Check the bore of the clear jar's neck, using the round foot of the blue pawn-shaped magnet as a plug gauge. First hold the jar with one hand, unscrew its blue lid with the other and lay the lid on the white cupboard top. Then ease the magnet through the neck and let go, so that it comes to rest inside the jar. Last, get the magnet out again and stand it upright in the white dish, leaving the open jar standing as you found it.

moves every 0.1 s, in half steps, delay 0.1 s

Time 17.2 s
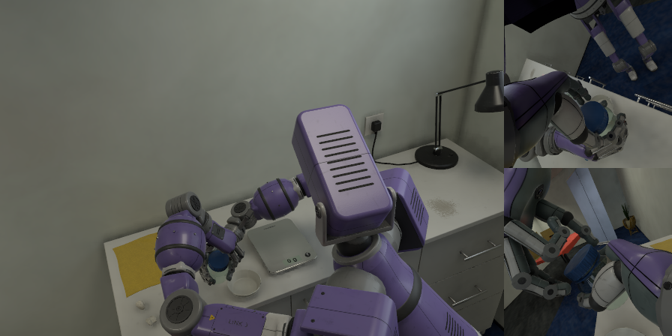C534 R460747476514542411404485478032t515523622i521575624m504565625r487572621e545709537 L461733480482594528403478512069t515495625i523411626m506411626r490460566e453697403

hold
Li500504500m500505500
Lt500498500i500504500m500505500
Li500504500m500505500
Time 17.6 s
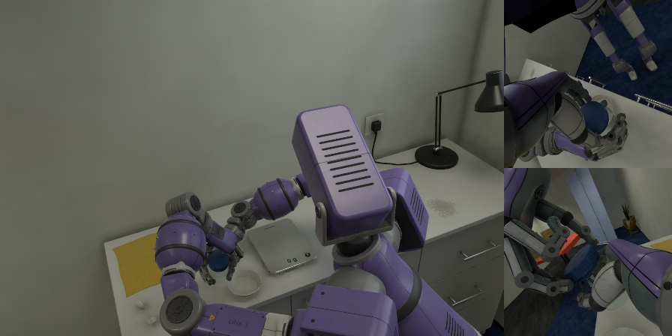C534 R460747476514542411404485478032t515522623i521574624m504565624r487572621e545709537 L461733480482594528403478512064t515494625i523415626m506416626r490460566e453697403

Lt500498500i500505500m500506500
Lt500498500i500505500m500506500
Lt500498500i500505500m500501500
Lt500497499i500505499m500500499
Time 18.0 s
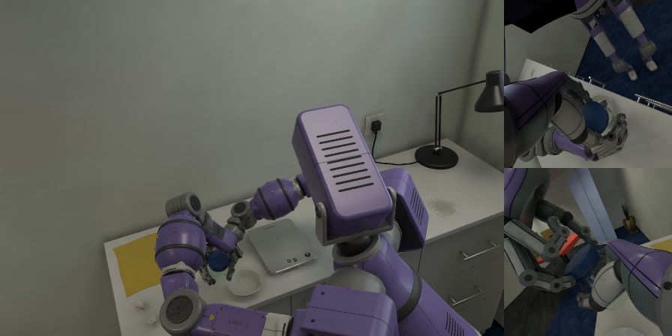C534 R460747476514542411404485478032t515522623i521575624m504565624r487572621e545709537 L461733480482594528403478512055t515492625i523421626m506422626r490460566e453697403

Li500500499
Lt500500499i500501500m500502500
Lt500487499i499508499m500509498r500500498
Lt501473497i499516498m500516496r500500497
Lt502463493i498520496m500519494
Lt502464492r500500497
Lt503462490i498522495m500521493r500500497
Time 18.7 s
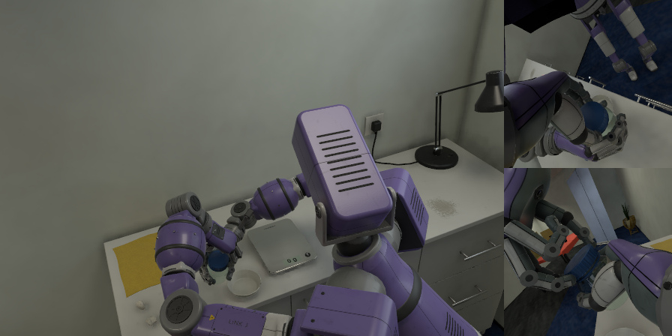C534 R460747476514542411404485478032t515522623i521575624m504565624r487572621e545709537 L461733480482594528403478512050t515488624i524423625m506424625r490460563e453697403

Re493484502
Re486470505 Lr500500497
Rr501491497e482464506
Re481464503
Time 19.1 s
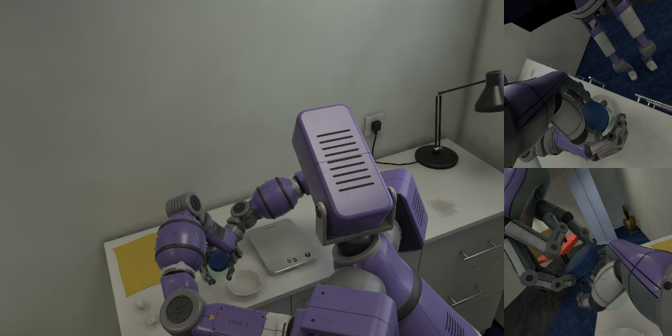C534 R460747476514542411404485478032t516522623i521575624m504565624r487572621e543706537 L461733480482594528403478512049t516488624i525424625m507424625r490460561e453697403

Re483466502 Lr500499498
Re479464501
Re478464498
Re476462496 Lr500499498
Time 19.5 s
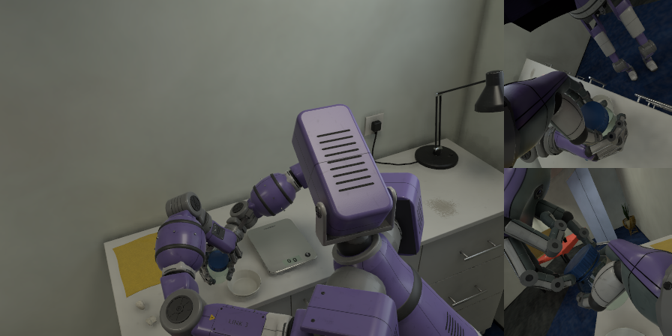C534 R460747476514542410404485478032t516522623i521575624m504565624r487572621e539698538 L461733480482594528403478512049t516488624i525424625m507424625r490459558e453697403

Re476464496
Rt500529492r501492498e477468494
R500500500499502502500 L500500500501492498500
R498498499499506504500 L500498500503482495500
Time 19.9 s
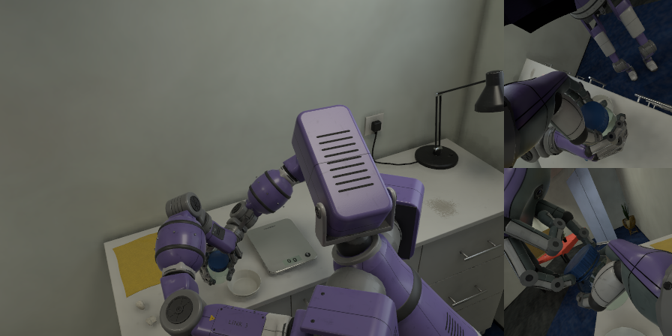C534 R460747476514542410403485478032t516522623i521575624m504565624r487572621e535690537 L461733480482594528403478512049t516488624i525424625m507424625r490458556e453697403

R501502498499510504500t499528493m501485493 L500502500506474491500
R498500499499512504500e527518509 L500498500507468489500
R498500499497516505500 L500498500508458486500t510462490i496520495m498522493r500499500
R498502499496522507500 L499498502510450484500t514462491e491520454
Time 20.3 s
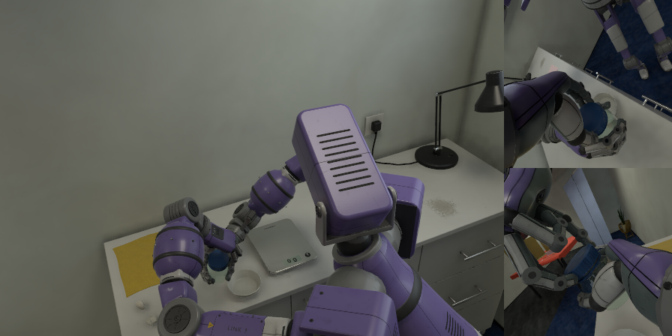C534 R459747476508542410403483484031t514523622i521574624m504564624r488571621e537691538 L461733480482594528402483494048t508488624i526426625m508423626r490458556e452699399

R496502499496524507500 L498498501513442483500t519462491
R496502499496526509500t504528493m501489495r500493498 L498498501513438481500t525463491m497524492
R498502499494530509500 L496496501513434481500t529462491
R498502499494530509500 L498498499513434481500
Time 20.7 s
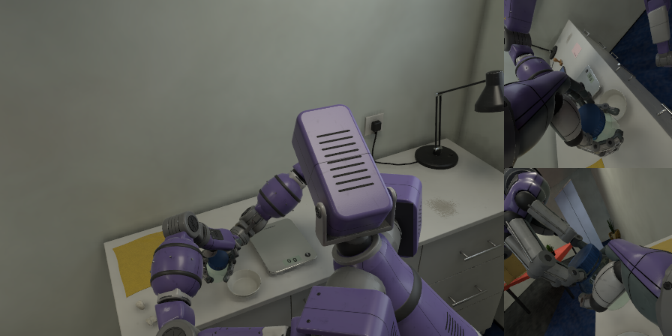C534 R458746476493540408402479498029t513523622i521573624m504562623r488569620e543696539 L461733480483594528410496456047t501487623i526427625m508423626r490457556e451704389

R497500503493530511500 L501502496511436480500t512461490i497521495m499520493
R496498509494528509500 L501502496511438480500t502461490m500517494e503516449
R495498511494526509500 L501502496513438481500t498461490m501516494
R494498509494526509500 L503502497511440480500t497462490
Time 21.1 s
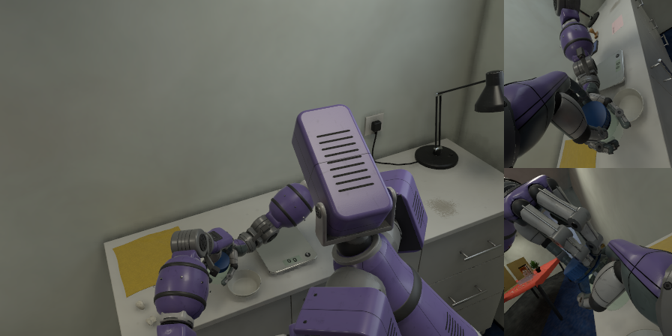C534 R457747475475536410405473516030t514522622i521573624m504562623r487568620e553705539 L460733480482594528437511423048t526488624i523424626m504427625r490457556e451709378

R496500507494526507500 L503504497511440480500
R496498507492524506500 L503502497511440480500t499462490m501518493
R495498505492524508500 L503502497511440482500
R494498507494524509500e535564468 L502502499511440482500t499463490
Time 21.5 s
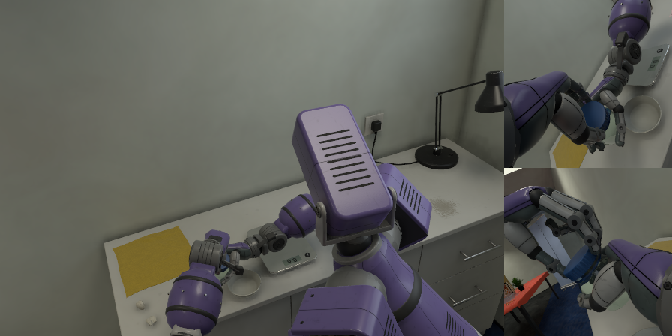C534 R455746476455531416412468535030t514522622i521572624m504562623r487568620e561718536 L460733480483594529485527405049t521488624i523424626m505425625r490457556e453714373

R496498507494524507500e531556467 L504502499511440482500
R496500507494526507500 L502502499511438482500
R496498507494526507500t504530492i498488498m500490496 L502500499511440482500
R495500505494524507500 L502500499511438482500
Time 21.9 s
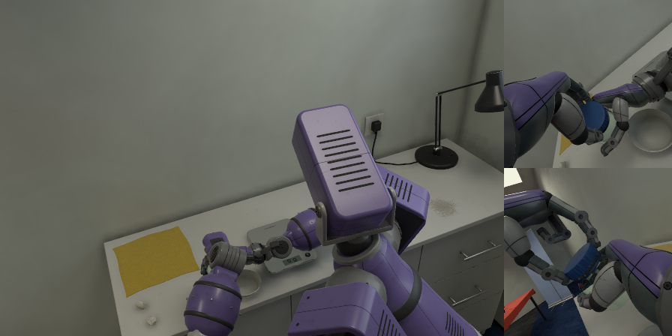C534 R454746477439525425422465552030t514522622i521572624m504562623r487568620e568730529 L460733480483594529532533411049t518488624i524424626m506424625r490457556e457723377

R494500507494524509500 L502500499511438482500
R496500507494524509500 L502500499511440482500
R496500507494524507500 L502500499511440482500e525520560
R497500505494524507500 L502500499511440482500t501463490m500520493
